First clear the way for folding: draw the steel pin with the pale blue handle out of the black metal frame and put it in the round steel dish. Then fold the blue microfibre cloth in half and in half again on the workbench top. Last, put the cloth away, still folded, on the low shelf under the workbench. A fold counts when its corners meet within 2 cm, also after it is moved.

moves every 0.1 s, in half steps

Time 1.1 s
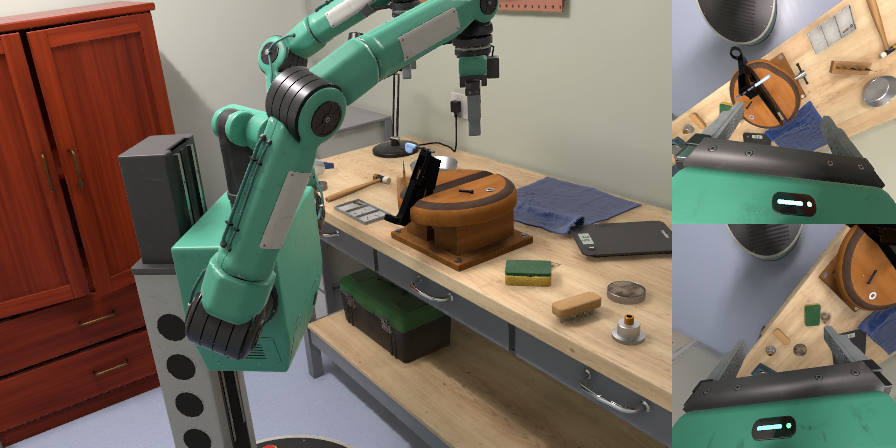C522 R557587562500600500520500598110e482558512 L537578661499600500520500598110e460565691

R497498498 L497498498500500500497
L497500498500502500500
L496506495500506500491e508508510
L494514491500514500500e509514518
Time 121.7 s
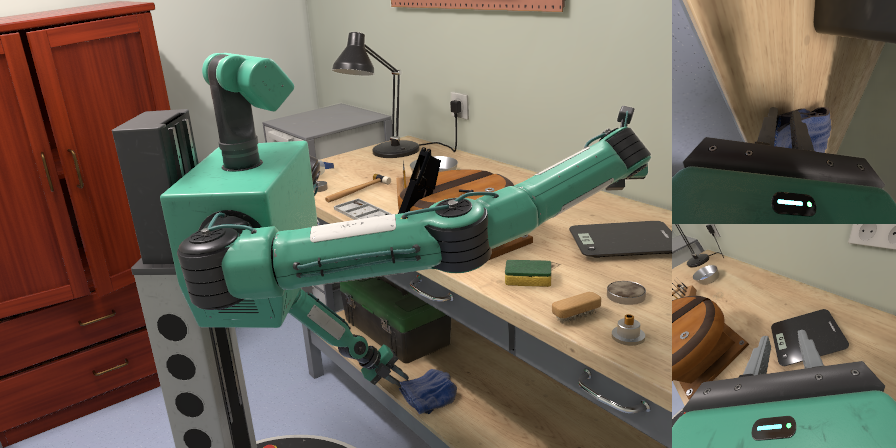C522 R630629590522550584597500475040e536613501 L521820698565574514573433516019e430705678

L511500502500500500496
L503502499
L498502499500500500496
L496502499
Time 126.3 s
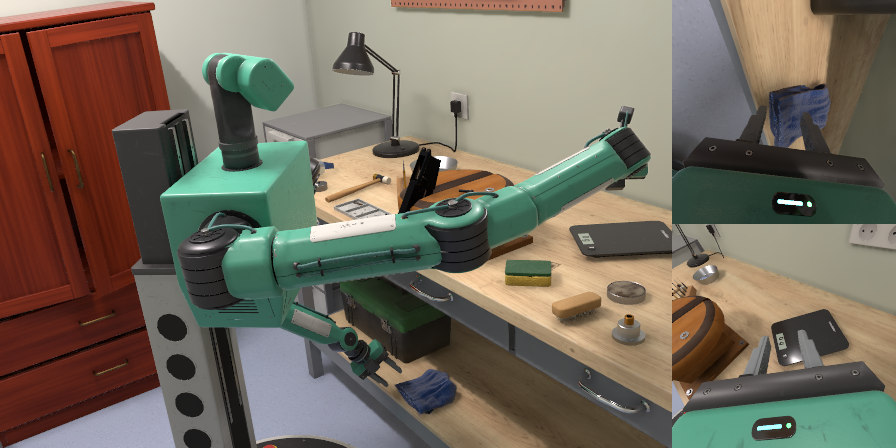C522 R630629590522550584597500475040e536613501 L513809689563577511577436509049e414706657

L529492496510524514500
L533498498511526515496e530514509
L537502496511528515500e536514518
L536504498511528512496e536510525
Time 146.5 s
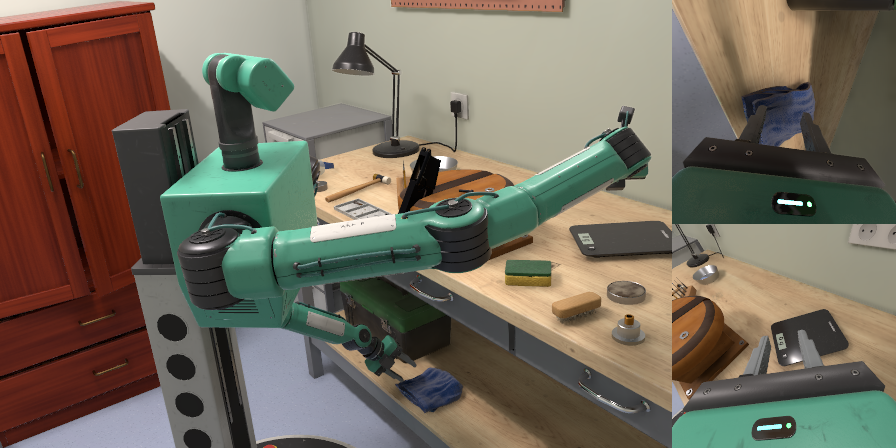C522 R630629590522550584597500475040e536613502 L524808693567573515572432515050e421710654

L498496499
hold
hold
L496498499
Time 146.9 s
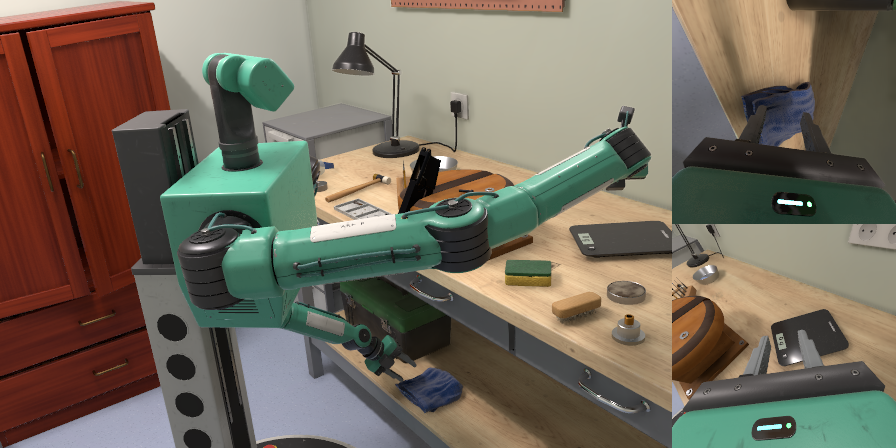C522 R630629590522550584597500475040e536613502 L524808693567573515571432515050e421710654

L488500499e494498498
L480500498e487494501
L472502495e481490506
L464502492e475484515
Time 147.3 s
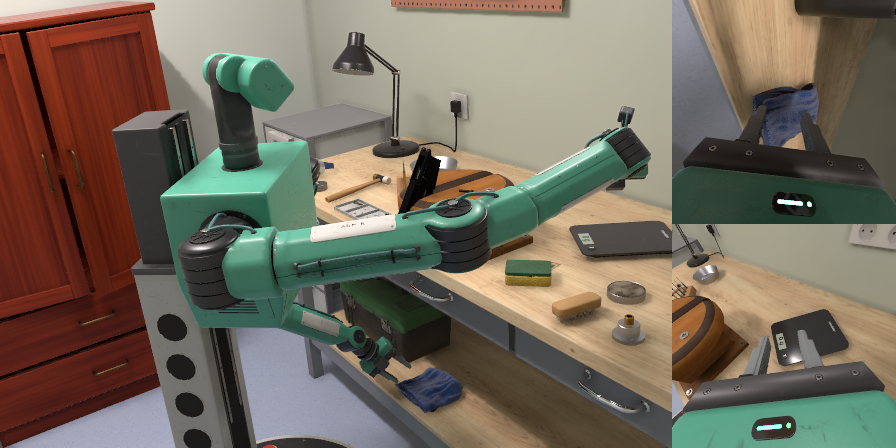C522 R630629590522550584597500475040e536613502 L519809692567573515571432515050e418709655

L458504493e474480521
L462502496e477480523
L467502495e480482522
L476500496e488488518
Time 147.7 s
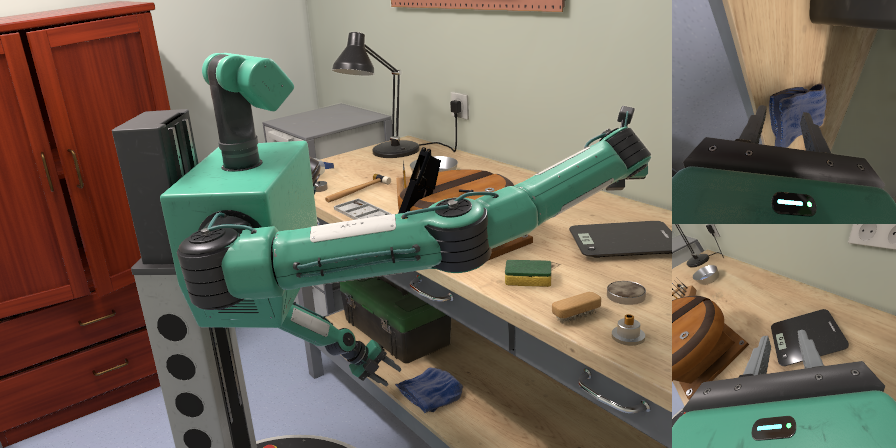C522 R630629590522550584597500475040e536613502 L511810691567573515571432515050e413705659

L484500499e494492513
hold
hold
L498498499
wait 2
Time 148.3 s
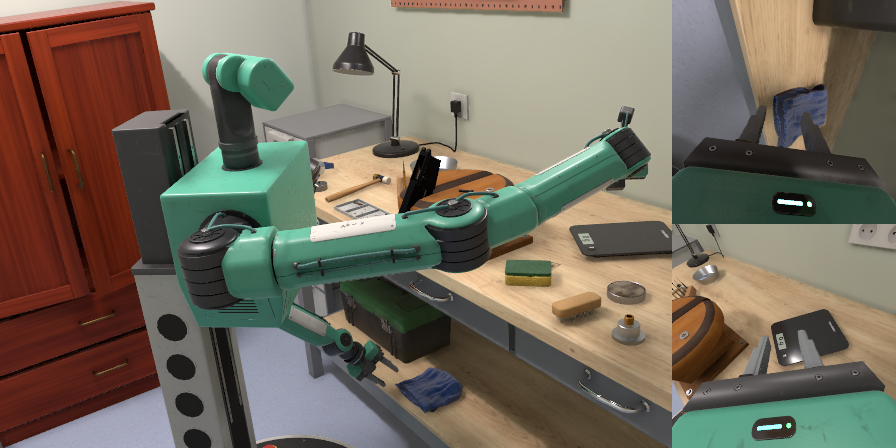C522 R630629590522550584597500475040e536613502 L510810691567573515571432515050e412704661

L504498501
L512496501
L522494503
L531492504
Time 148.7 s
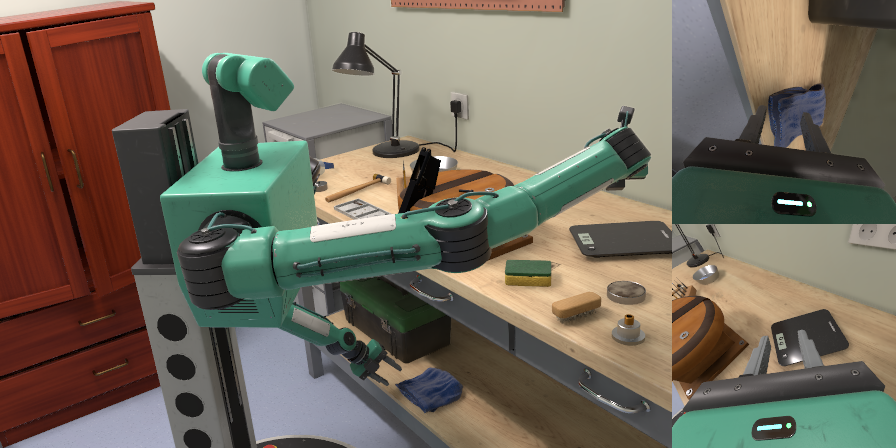C522 R630629590522550584597500475040e536613502 L513809692567573515571432515050e413705658

L539492507
L540496506
L537500506
L530502506
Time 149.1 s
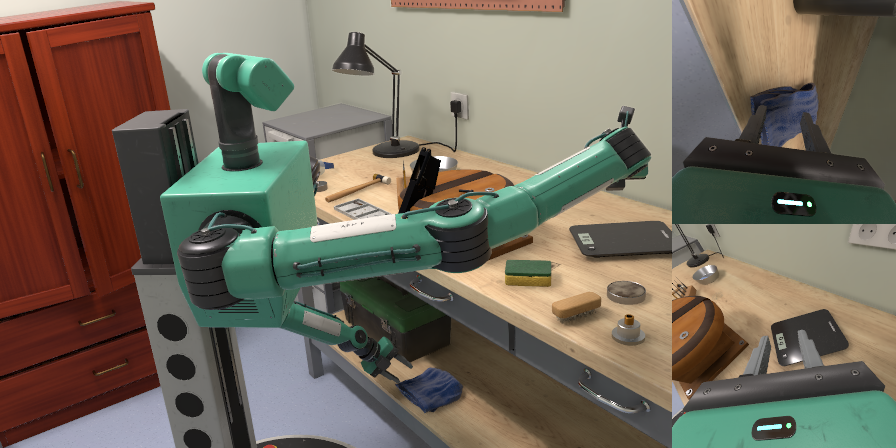C522 R630629590522550584597500475040e536613502 L522809693567573515571432515050e419709655

L518506505e521512498
L509510501
L501512498
L500512500
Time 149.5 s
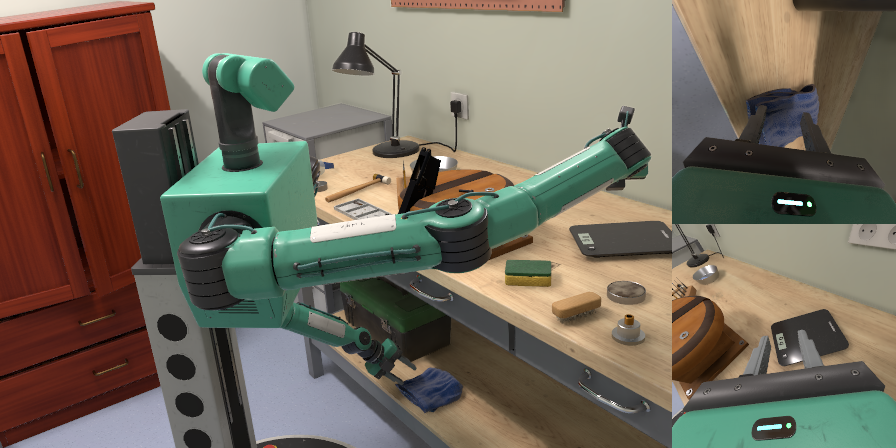C522 R630629590522550584597500475040e536613502 L523812693567573515571432515050e423711656

L498512499
L498510499
L497510501
L498510499
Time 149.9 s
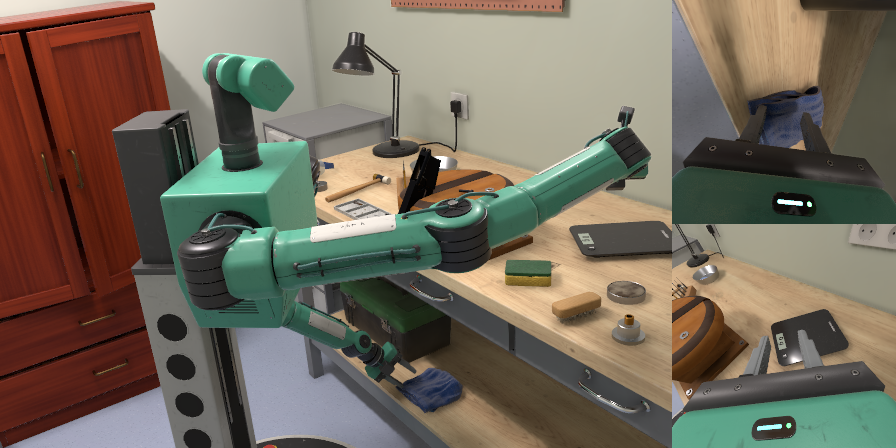C522 R630629590522550584597500475040e536613502 L523815693567573515571432515049e424710660

L498506499
L498504499
L500504500
hold
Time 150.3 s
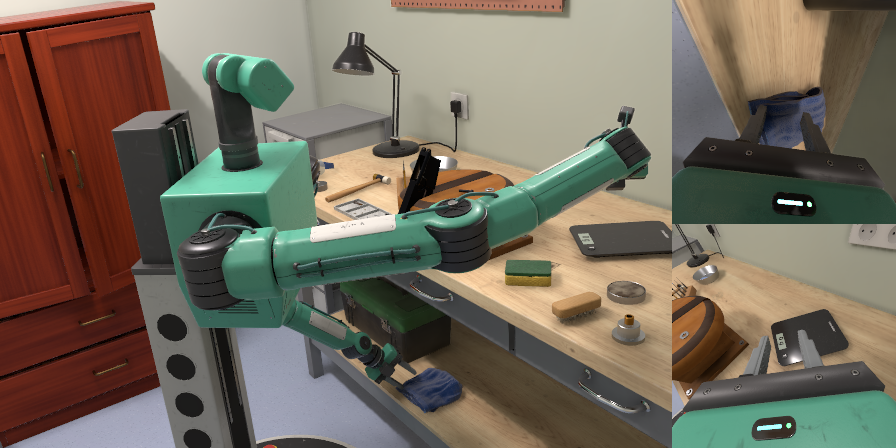C522 R630629590522550584597500475040e536613502 L523816693567573515571432515049e425710662

hold
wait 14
L498496499
L498492499
L501490498
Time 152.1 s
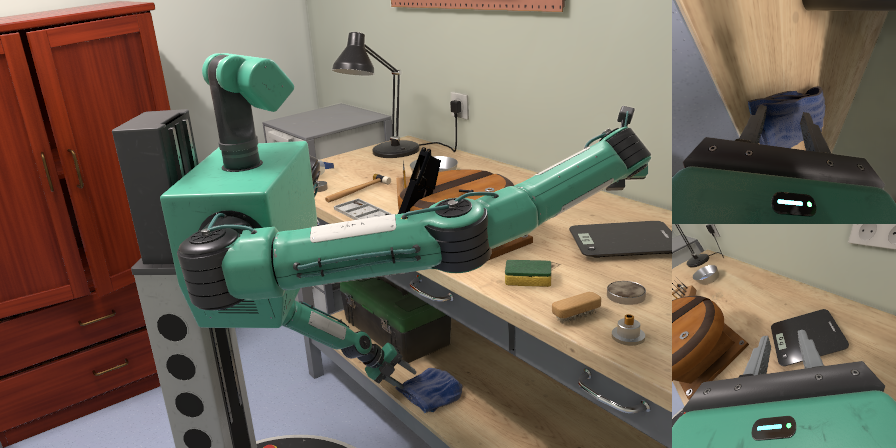C522 R630629590522550584597500475040e536613502 L523815693567573515571432515049e424710661

L501486498
L501482498
L498478499
L497478501
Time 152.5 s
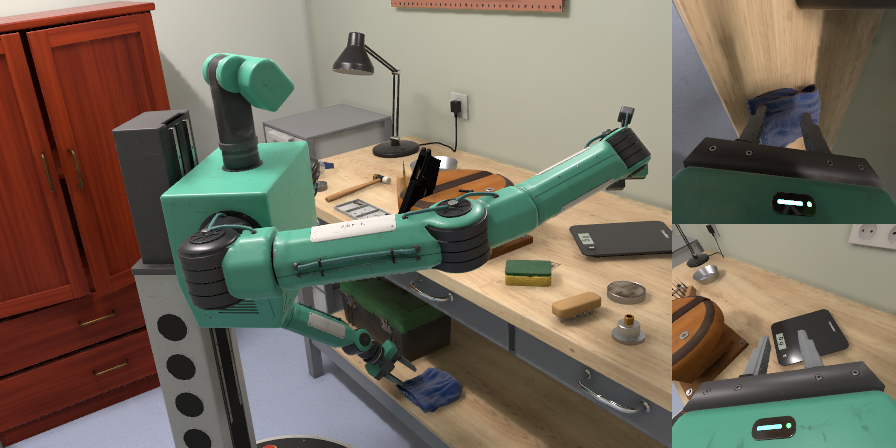C522 R630629590522550584597500475040e536613502 L523812693567573515571432515050e423711656

L498480499
L498484499e495502482
L497488501e499502487
hold
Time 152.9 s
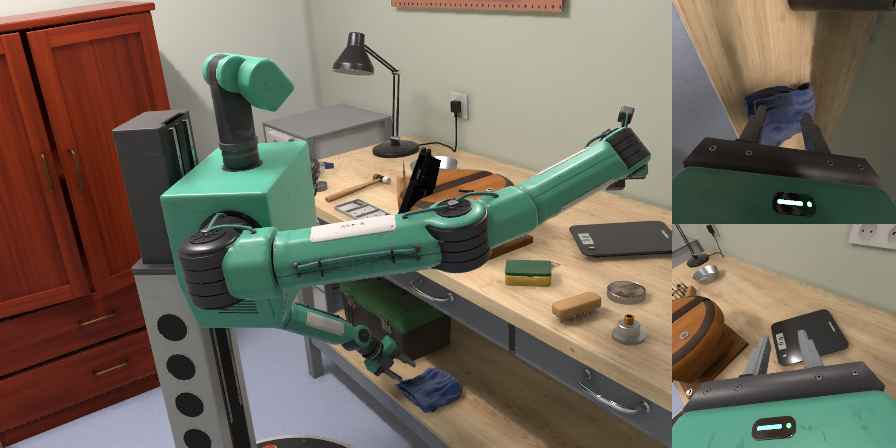C522 R630629590522550584597500475040e536613502 L523808693567573515571432515050e421711653

hold
hold
L495498497
L488498496
L477500494
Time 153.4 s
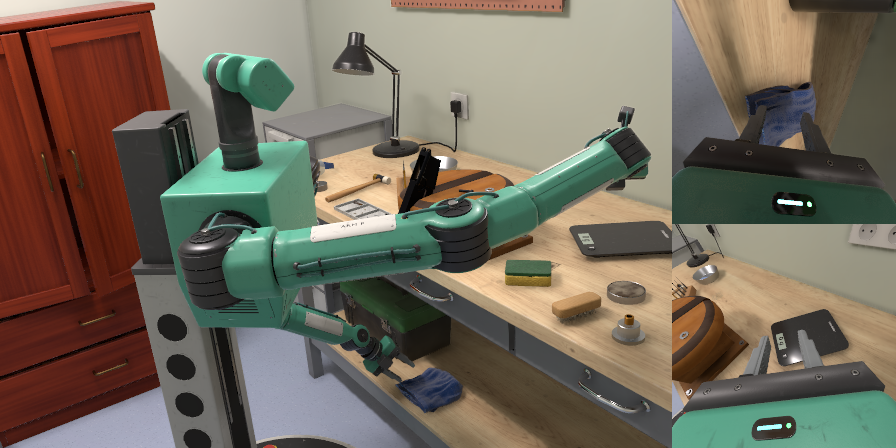C522 R630629590522550584597500475040e536613502 L522808693567573515571432515050e420710653

L470500494
L462502491499500497500
L456502489
L457502492501500498500
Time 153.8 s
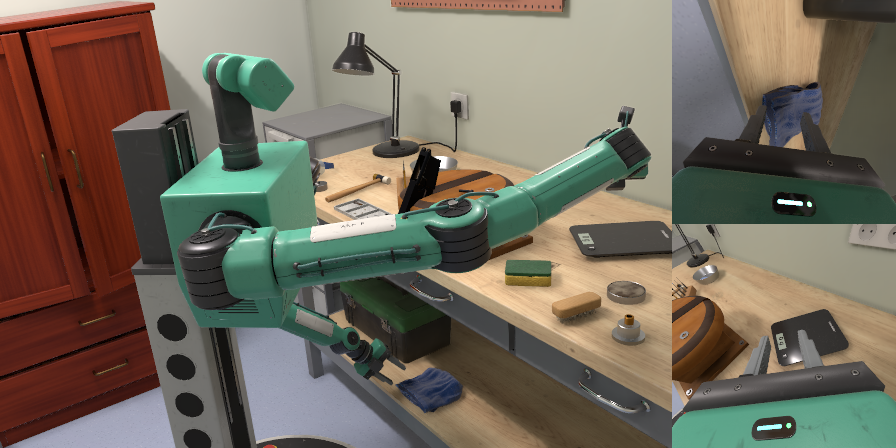C522 R630629590522550584597500475040e536613502 L514809691567573515571431516050e414706658

L467500492
L475500495
L482500495
hold
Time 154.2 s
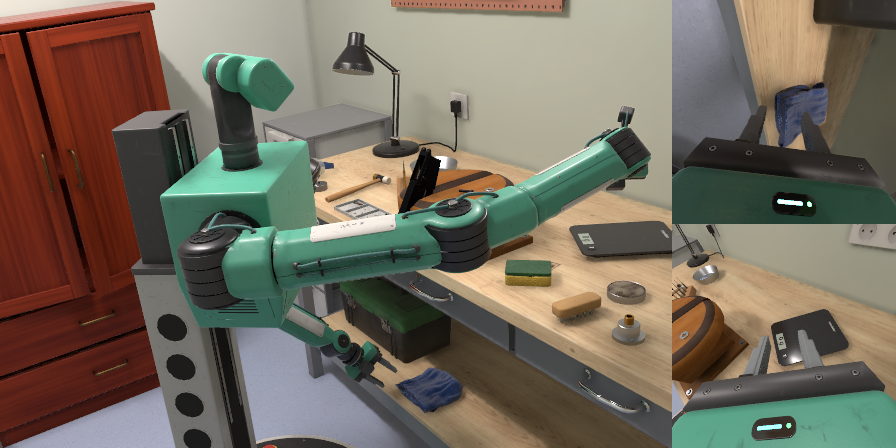C522 R630629590522550584597500475040e536613502 L508810690568572515570431515050e411702663

hold
hold
L506498502
L514496505e509512484
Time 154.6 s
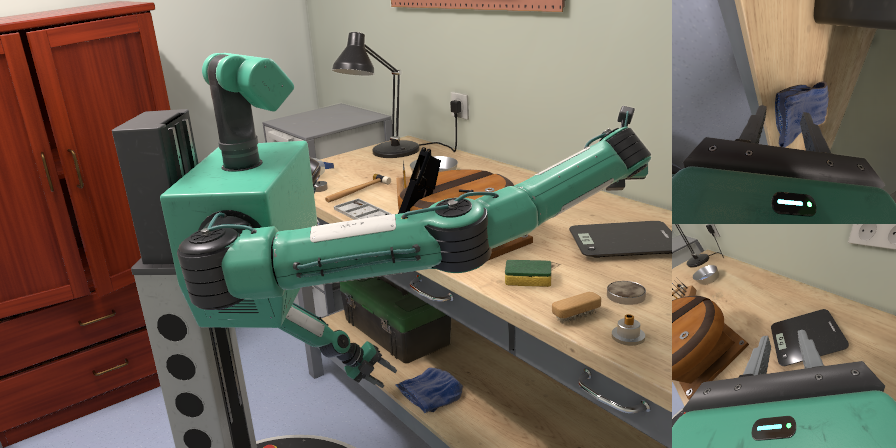C522 R630629590522550584597500475040e536613502 L509810690568572515571431515050e411702663

L524496507e517522465
L533496508499500502500
L539496507
L542498510
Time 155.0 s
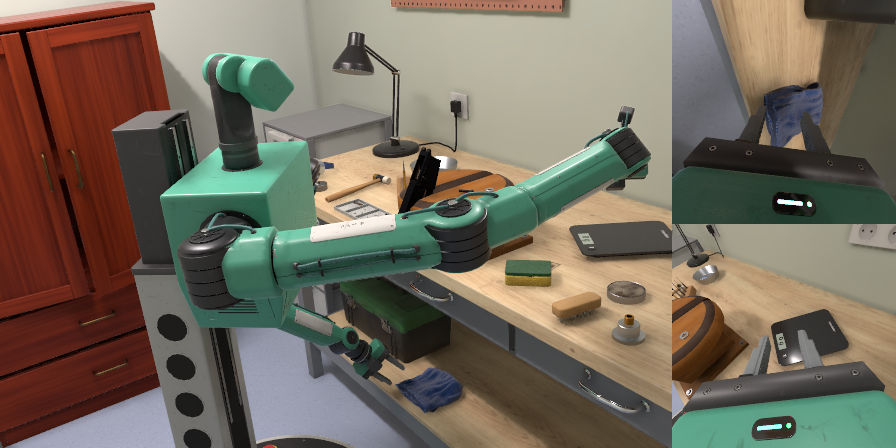C522 R630629590522550584597500475040e536613502 L516809691567573514571432516050e415707655

L538500509
L530504509
L521508505
L513510502
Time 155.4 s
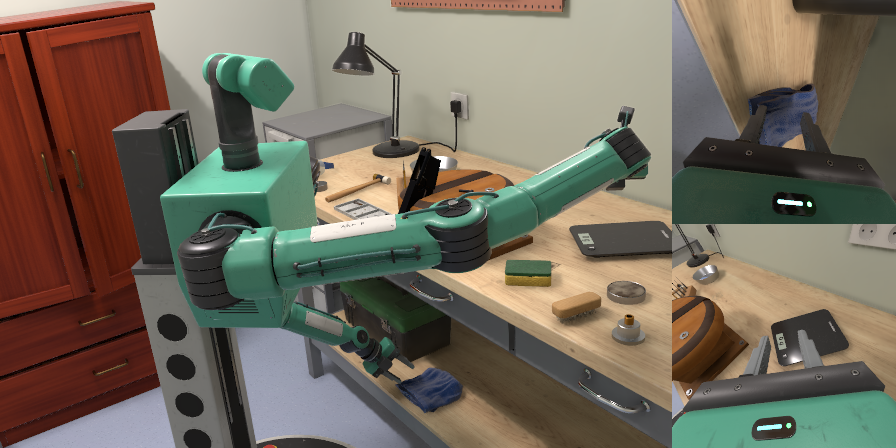C522 R630629591522550584597500475040e536613502 L523810693567573514571432516050e422710656

L504512501
L499514502
L498512499
L497510501
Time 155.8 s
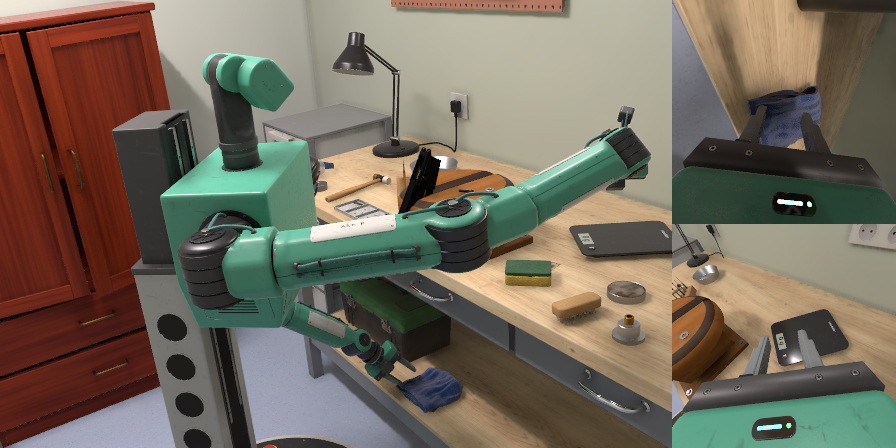C522 R630629590522550584597500475040e536613501 L523813693567573514571431516050e424710659

L498508499e508504498
L498506499e508504496
L499506497e508502503
L500506500e506500509
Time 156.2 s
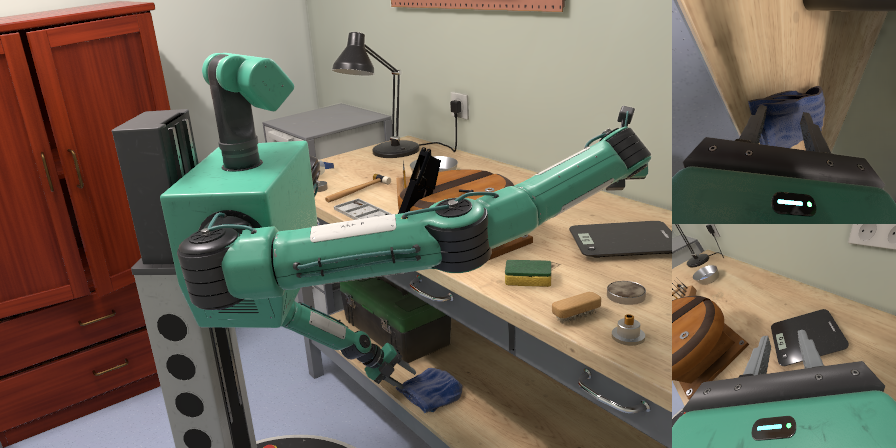C522 R630629590522550584597500475040e536613501 L523815693567573515571431516049e425710660

Le505500506
Le505500503
L498502499
hold
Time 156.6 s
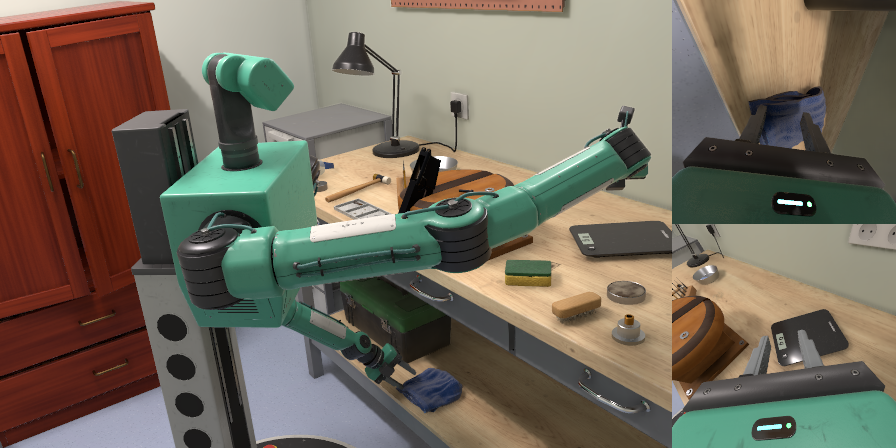C522 R630629590522550584597500475040e536613502 L523816693567573514571431516049e425710661

hold
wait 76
L500498500
L500496500
L498494499
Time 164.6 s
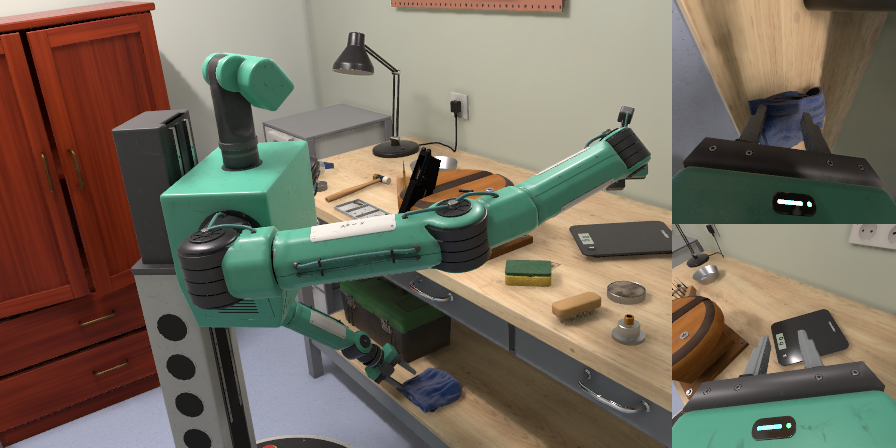C522 R630629590522550584597500475040e536613502 L523815693567573514571432516049e425710660

L501490498
L501486498
L501482498
L498478499
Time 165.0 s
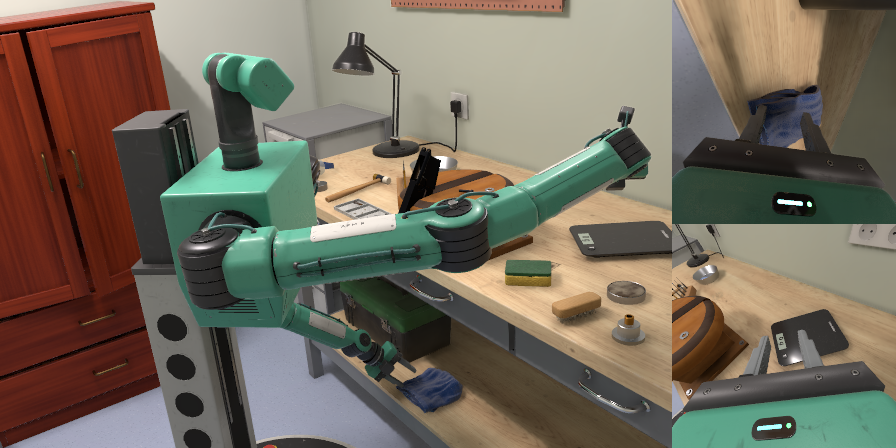C522 R630629590522550584597500475040e536613501 L523813693567573514571432516050e424711656

L498476499
L498480499
L499484502
L500490500
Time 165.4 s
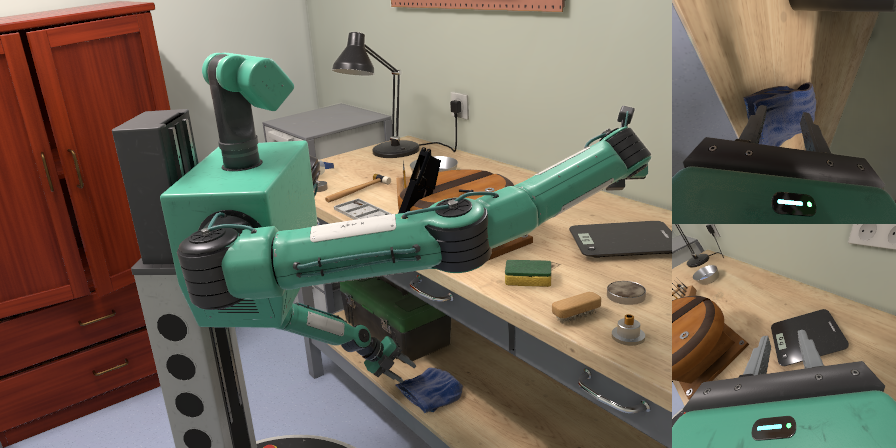C522 R630629590522550584597500475040e536613501 L523809693567573514571432516050e422711653

L498494499
hold
hold
hold
